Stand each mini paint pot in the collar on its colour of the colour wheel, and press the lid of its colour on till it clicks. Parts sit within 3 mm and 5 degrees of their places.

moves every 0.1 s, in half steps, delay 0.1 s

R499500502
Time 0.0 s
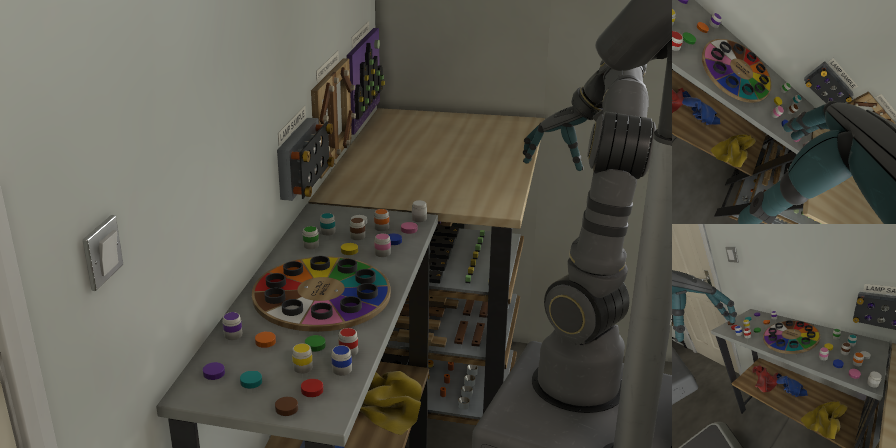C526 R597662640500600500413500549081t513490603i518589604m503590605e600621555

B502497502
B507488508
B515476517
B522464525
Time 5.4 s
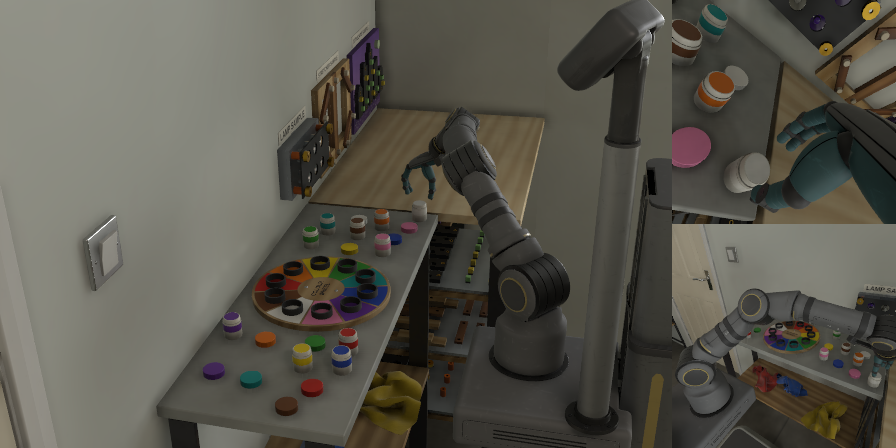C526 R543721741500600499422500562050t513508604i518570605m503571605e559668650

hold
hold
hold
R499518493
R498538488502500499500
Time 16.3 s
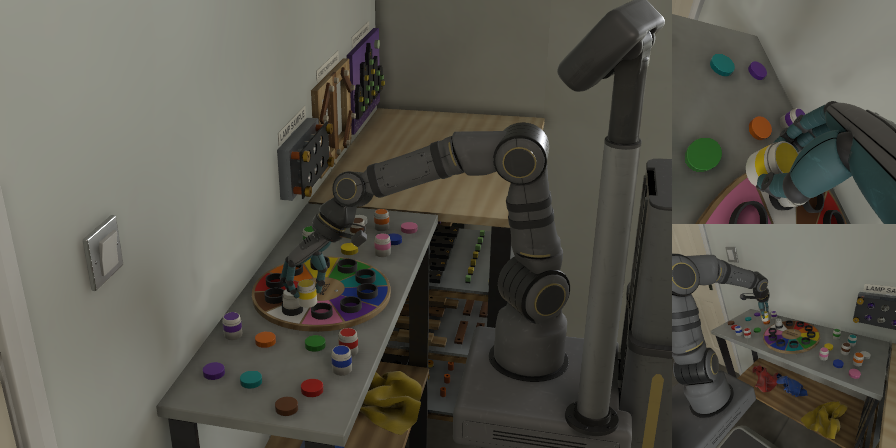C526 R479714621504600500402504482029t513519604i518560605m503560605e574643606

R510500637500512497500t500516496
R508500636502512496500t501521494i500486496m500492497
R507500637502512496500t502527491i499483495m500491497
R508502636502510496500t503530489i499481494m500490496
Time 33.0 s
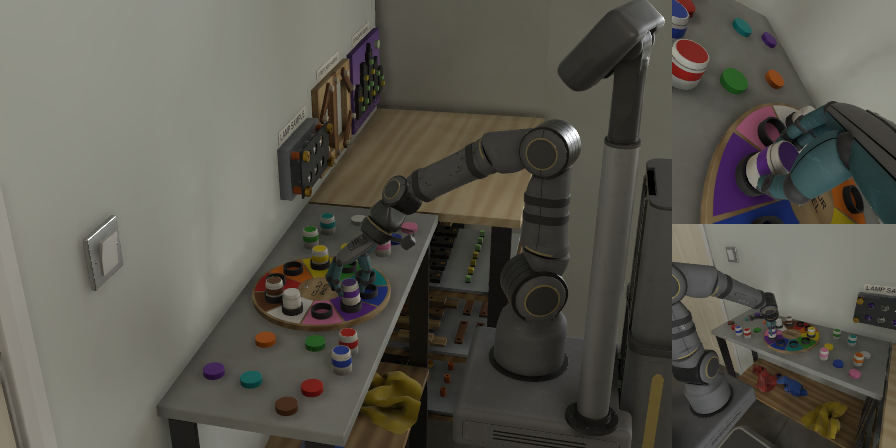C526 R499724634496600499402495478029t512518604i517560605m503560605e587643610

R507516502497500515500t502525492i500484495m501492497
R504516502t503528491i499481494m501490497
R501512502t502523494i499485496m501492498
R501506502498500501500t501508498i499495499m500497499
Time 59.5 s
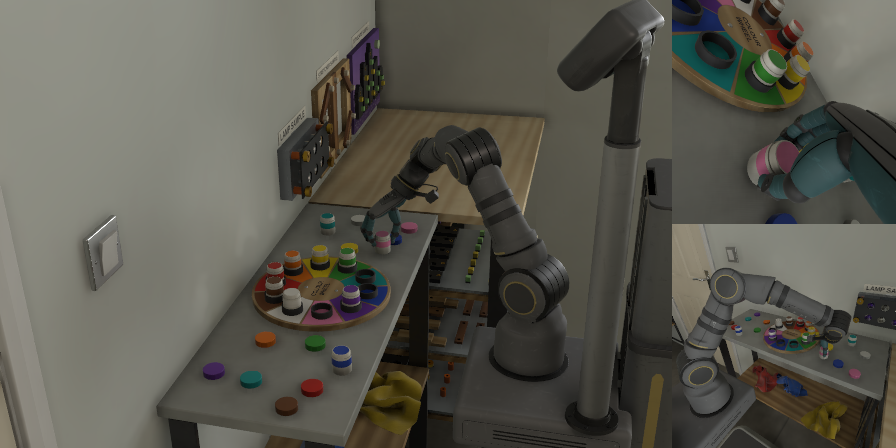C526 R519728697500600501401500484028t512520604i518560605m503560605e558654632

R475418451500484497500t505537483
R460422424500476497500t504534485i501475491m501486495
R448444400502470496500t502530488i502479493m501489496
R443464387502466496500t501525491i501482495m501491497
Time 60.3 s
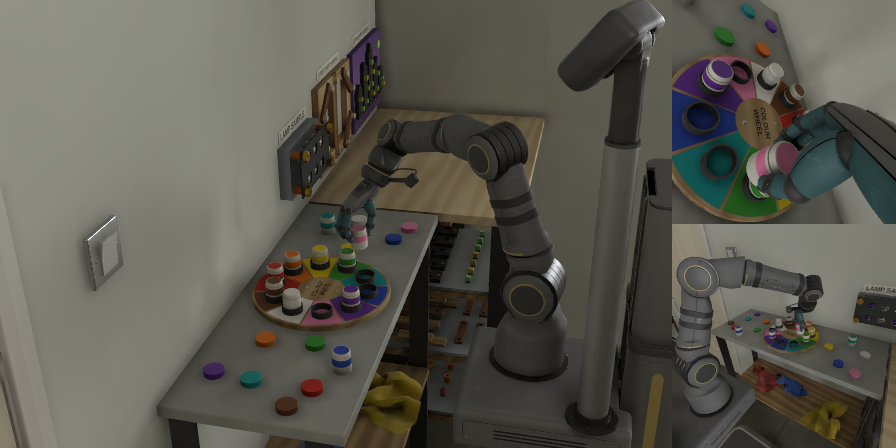C526 R503711666504600504412505453029t512518604i518560605m504560605e566646617

R438502378501462494500t501517496
R439504379502462496500t502524493i499485496m500492497
R440514383502462496500t503529490i499482495m500490497
R445524390502466496500t503531489i499480494m501489497
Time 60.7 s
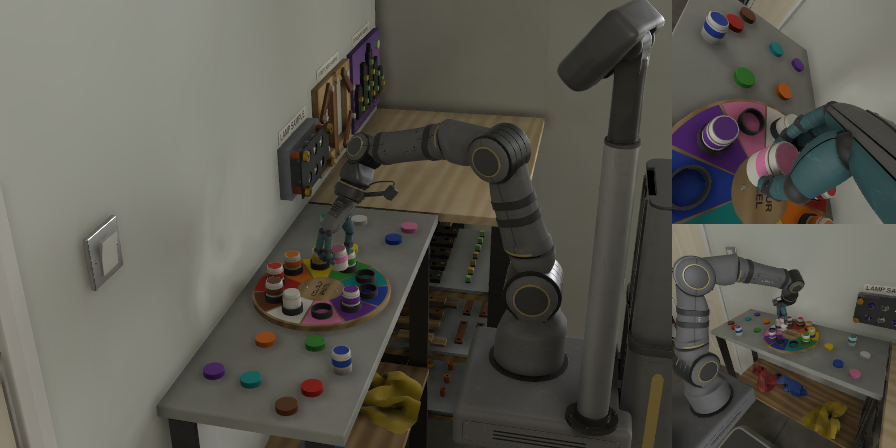C526 R493712645506600506425509434029t512518604i518559605m503559605e566645613

R456540412500472497500m501489496
R469546437500480497500
R483546467t503529490i499482494m500490496
R491534486500496500500t503527491i499483495m500491497
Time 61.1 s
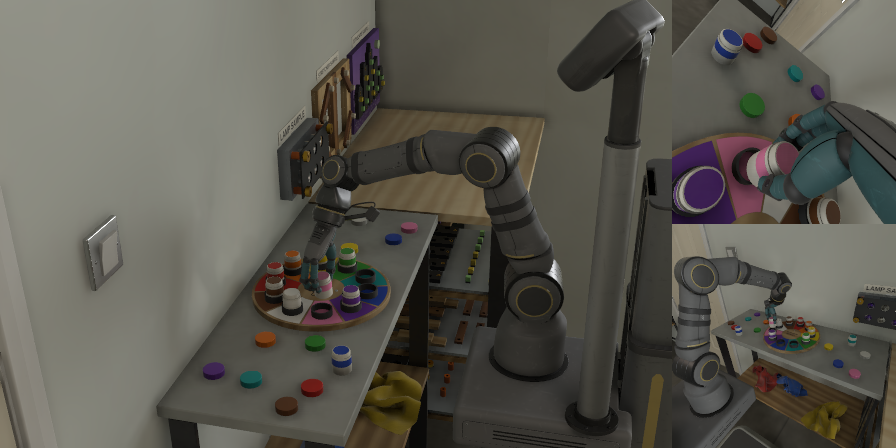C526 R485719630507599508437511423028t512518604i518559605m504559605e562647611

R497520497t503525492i499485495m500492497
Rt503523493i499486496
Rt503521494i499487496m501493498
hold
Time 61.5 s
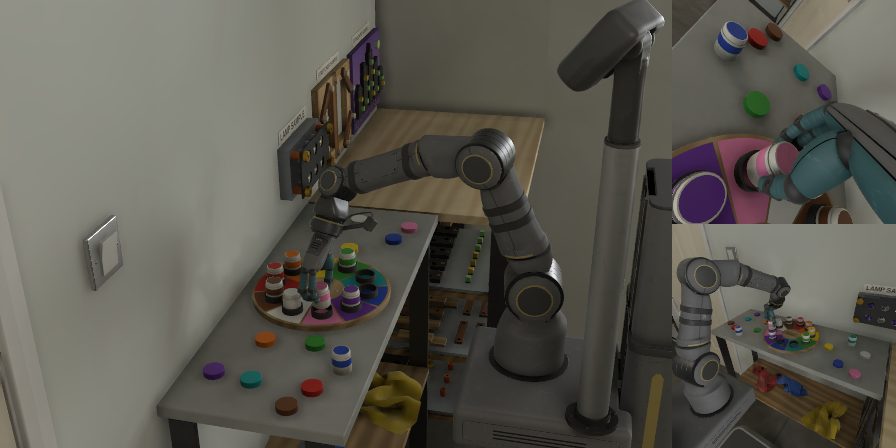C526 R485722629507599509438511422029t512518604i518559605m503559605e560647611

hold
R501506502t502523493i499486496
R500512500497500500500t502524493i499485496m500492498
R500516503494500502500t502525492i499484495m500491497
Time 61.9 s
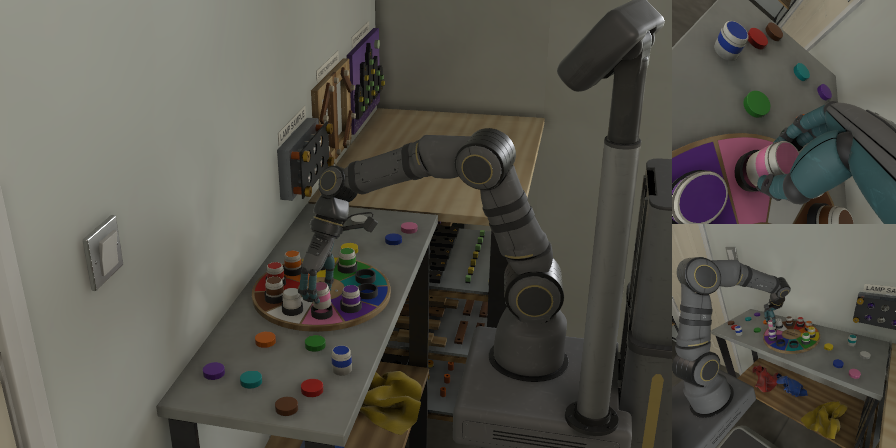C526 R485723629507599508438511422029t512518604i518560605m504560605e560647611

R500514503489500506500
R502514506488500510500
R504516505488500510500
R502514506491500508500
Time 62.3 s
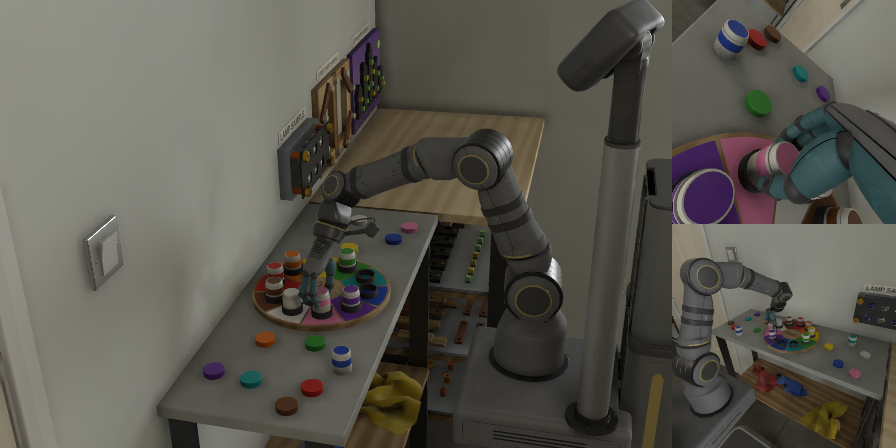C526 R485725629503600502438504422029t512518604i518559605m503559605e559648612

R501512502t502519495i499488497m501493498
Rt501507499i500496499m500498499
Rt500499500i500501500m500501500
Rt500499500i500501500m500501500
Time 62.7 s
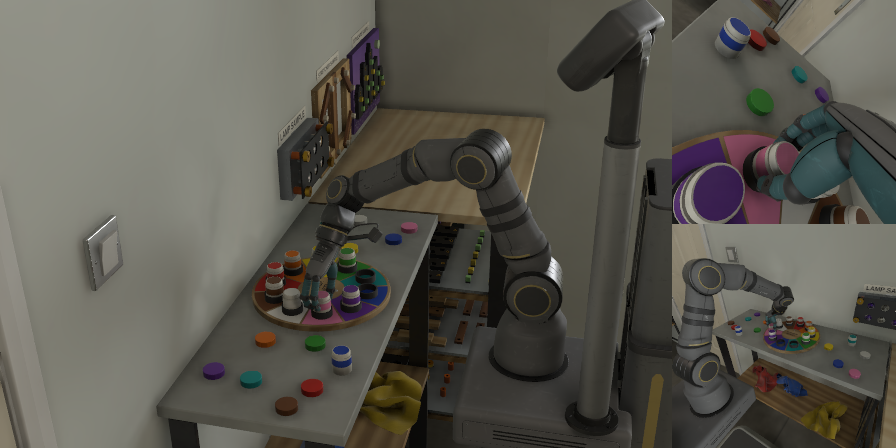C526 R485727629500600499438500422030t512517604i518560605m503560605e558648613

R500498503t500498500i500502500m500502500
Rt500498500i500502500m500502500
Rt500495500i500506500m500506500
Rt500493500i500508500m500508500
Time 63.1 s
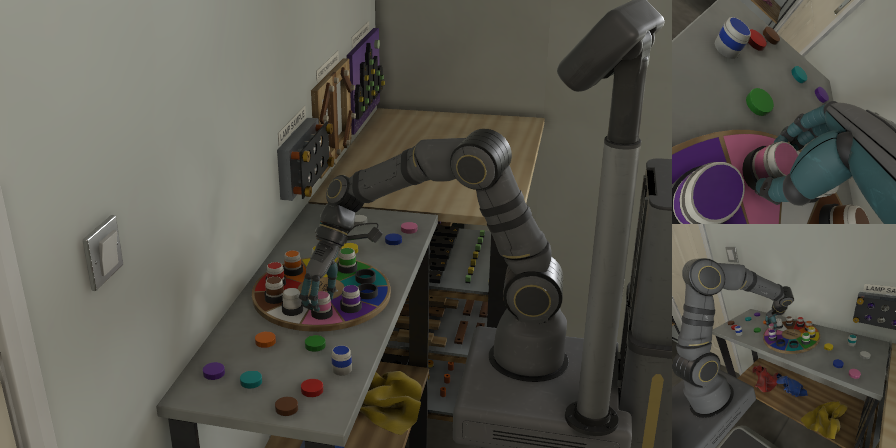C526 R485727629500600499438500422035t512515605i518563605m503562605e558648613

Ri500506500
Rt501497500
R500496500
R500478500
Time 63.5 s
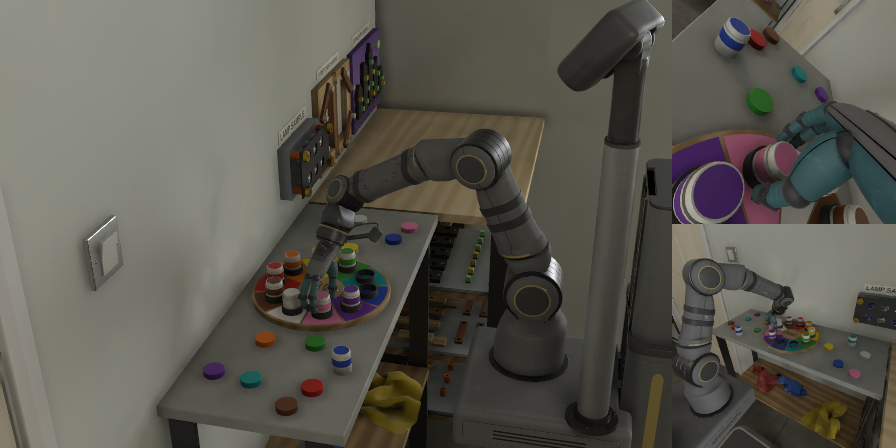C526 R485727629500600499438500422048t512509605i518569605m503570605e558648613

R501458494t500499500i500501500m500501500
R505450472500504500500
R513454443500510500500
R518468412500516500500
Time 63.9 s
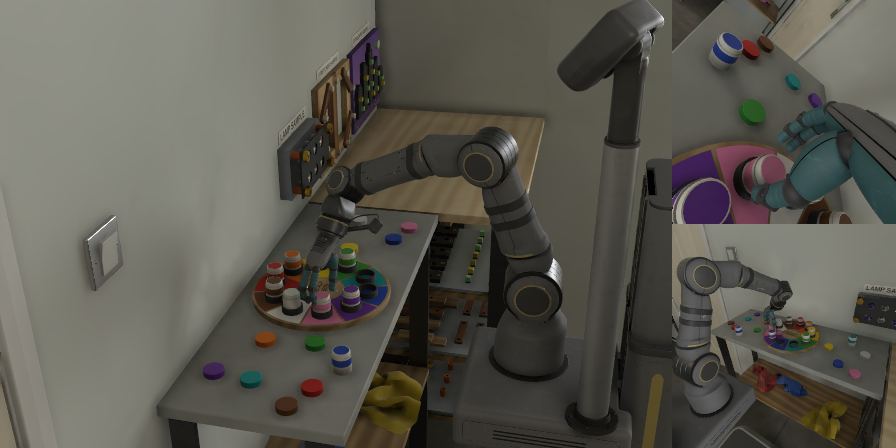C526 R485721627500600499437500423049t513508605i518570605m503570605e561647612

R523482396500518500500
R524494387500518500500
R525498386500520500500
R524502387500520500500
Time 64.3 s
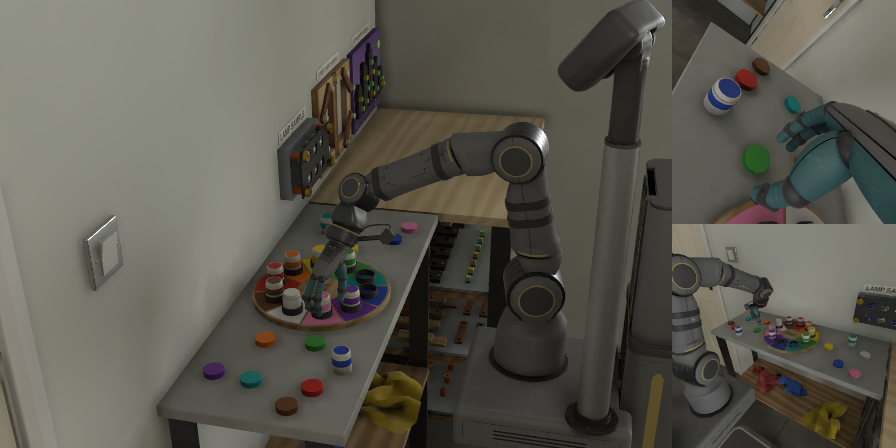C526 R489718608500600500429500430049t513508605i518570605m503570605e574643607

R523504393500518500500
R519508409500516500500
R515510428500512500500
R510514453500508500500
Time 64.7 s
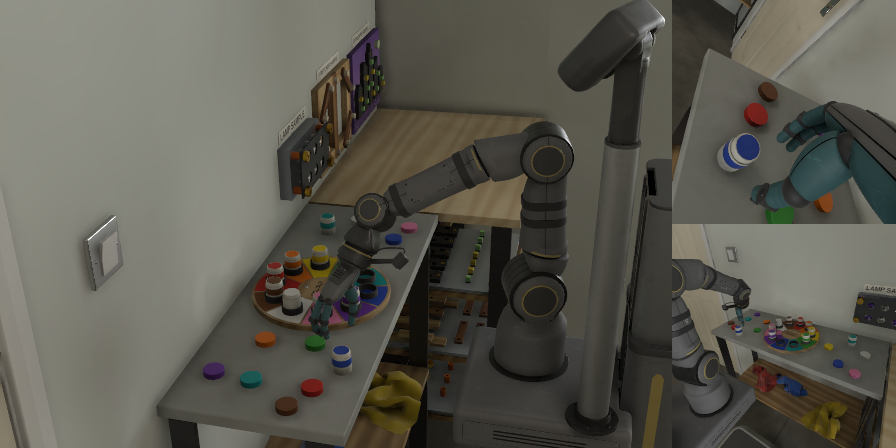C526 R493719590500600500421500438050t513508605i518570605m503570605e584643605

R505516475
R502512490
hold
hold
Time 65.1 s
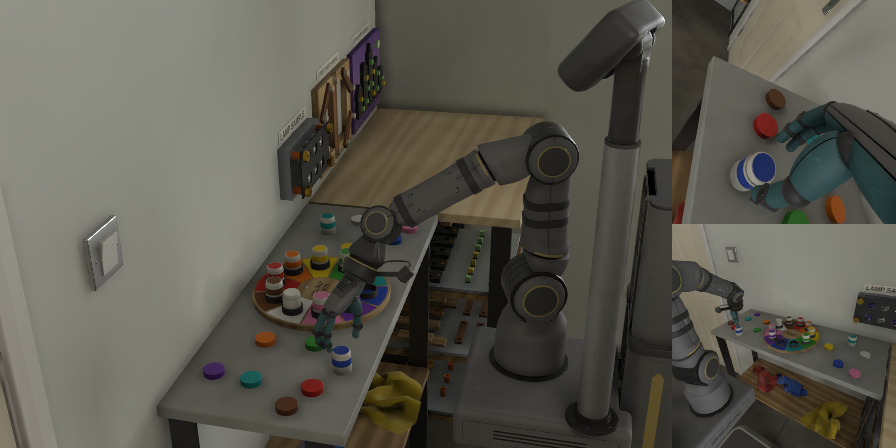C526 R495721585500600501420500440050t513508605i518570605m503570605e585643605

hold
R497520503
R497538503
R498550501
R498544501498502501500t500503500i500497500m500497500
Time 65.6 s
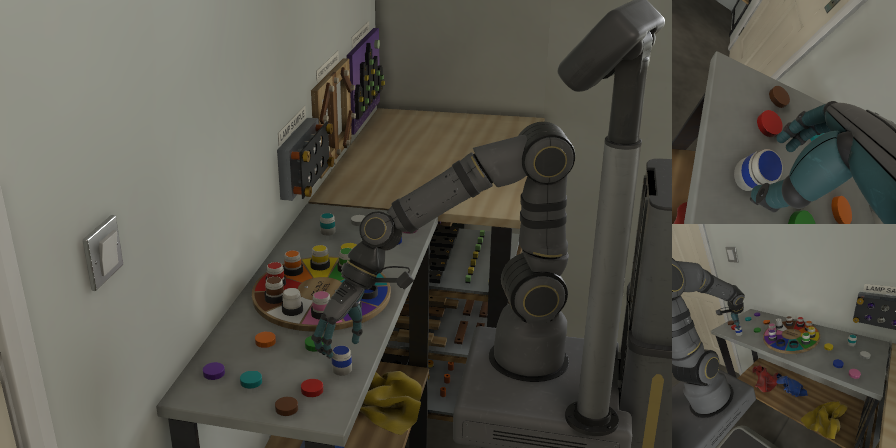C526 R494725585500600500420500440050t513508605i518570605m503570605e584643605

R498530501t500508500i500491500m500491500
R501518502t500512500i500488500m500488500
R500508503t500511500i500489500m500489500
Rt501510498i499494499m500497499
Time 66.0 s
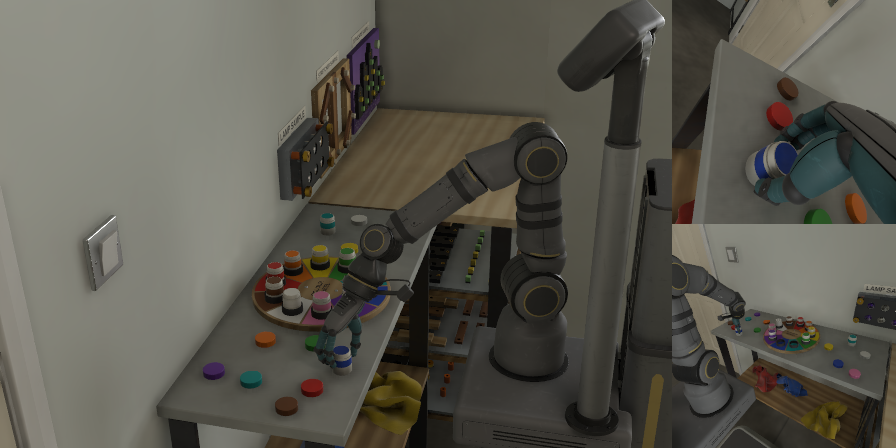C526 R494731585500600500419500441033t513516605i518561605m503561606e580643605

R498488501t502523493i499485496m501494497
R500470503t504537484i499476491m501489495
R503442510500502500500t504538483i499474490m501487495
R511424522502506499500t505539482i498471489m500484495
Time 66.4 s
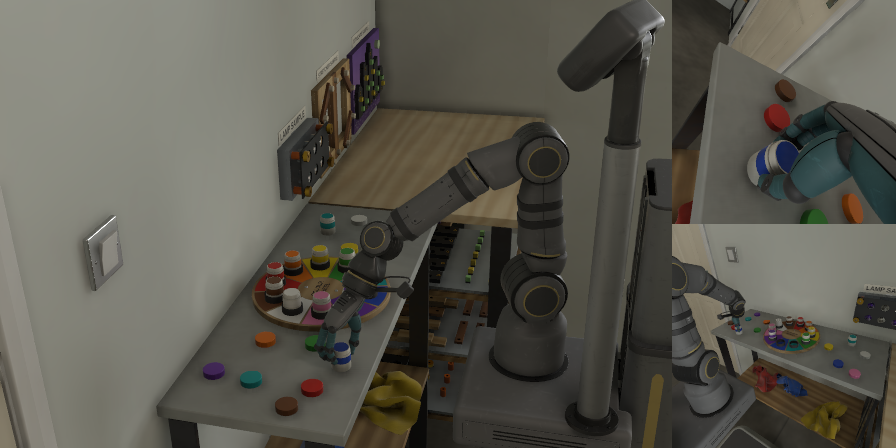C526 R494728585500600500419499441028t513520604i519560605m503560605e581643605

R524418551500514497500t505537483i497473489e566504508
R535424580501522494500t505534486i497475491m501486496
R544444606501528494500t504529489i496480493m501489497
R545466621502534493500t504523492i495485495m501492497
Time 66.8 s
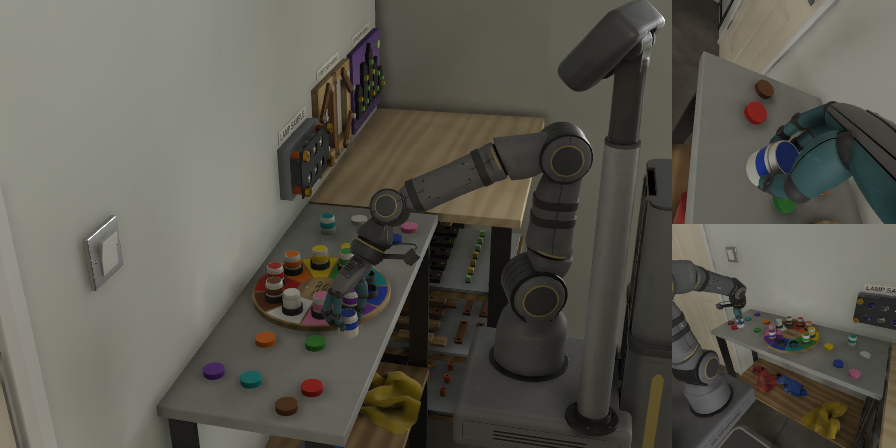C526 R499714595501600500414501448027t512519604i520559605m503559605e592643605

R542484629502536493500t504518495i498487497m501493498
R534494633504536492500t503515496i498489497m501495498
R525502637504536492500t502514497i498491498
R515506638504536492500t501513498m501496499
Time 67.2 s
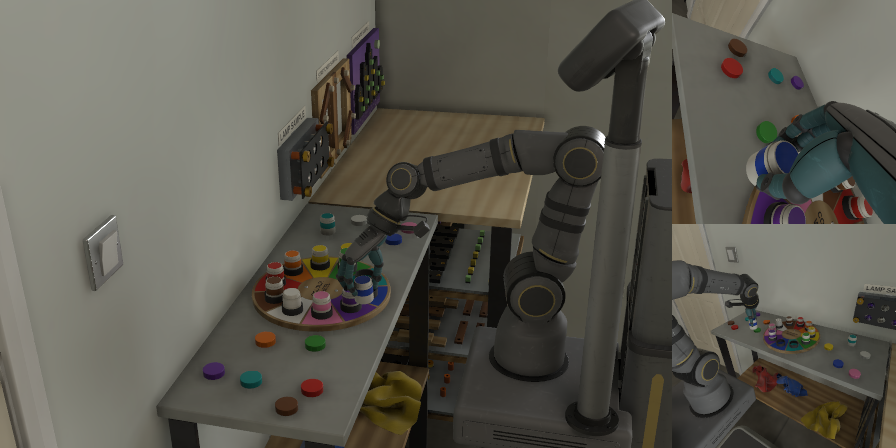C526 R506711617505600501406505467029t514518604i519560606m503559605e599645604

R507516634502534493500t501517496i499488497m501495499
R504526627503532495500t502525493i499483495m501492498
R500540601503526495500t502526491
R499548574503518497500t502525492
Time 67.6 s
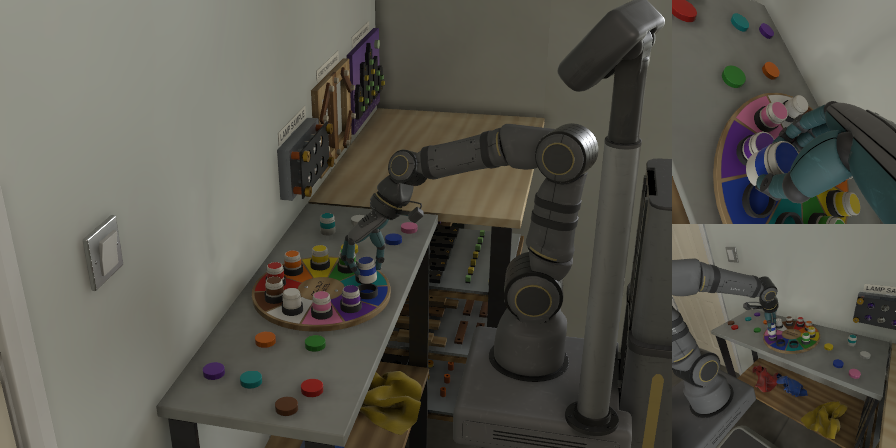C526 R508714640509600500401509487029t513518605i519559605m503559605e593643605

R498546541502510499500
R499536521
R501522507502502499500t502523493
R500510503
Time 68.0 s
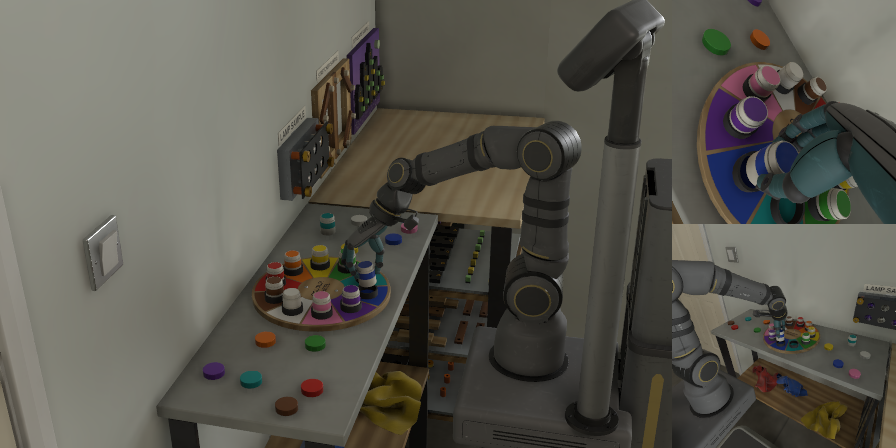C526 R508721647510600500401510494028t513519605i519560606m503559605e586643607

Rt501521494i498485496
Rt501520494m501493497
Ri498486496
Rm501493498
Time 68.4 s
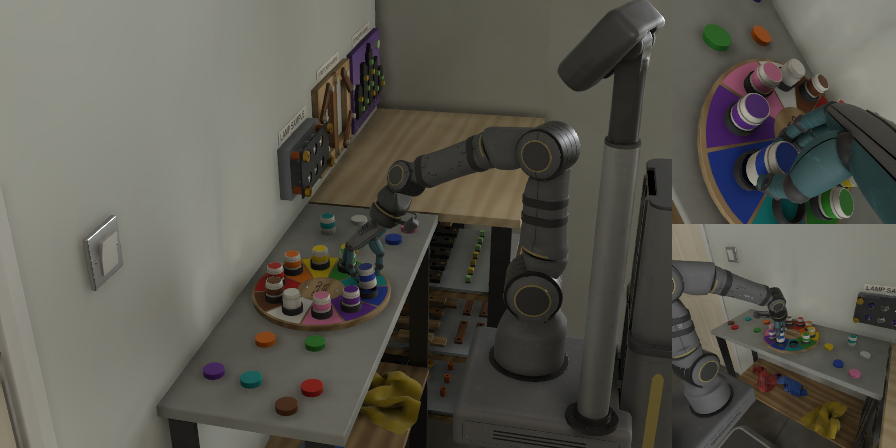C526 R508722647510599501401510494029t513518605i519560606m503559605e586643607

R497506500498500501500
R497512500498500504500t502523493i498484495m501492498
R500516500499500508500
R503514500500500513500
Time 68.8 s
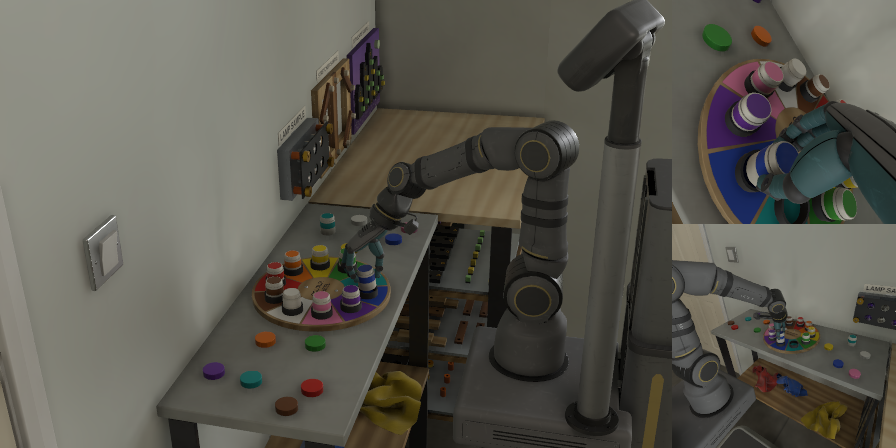C526 R507724647509600500401509494029t513518604i518560605m503559605e585643608

R506514501500500516500
R504514502497500515500
R503514500499500511500
R501512502t501518495i499488497m501494498
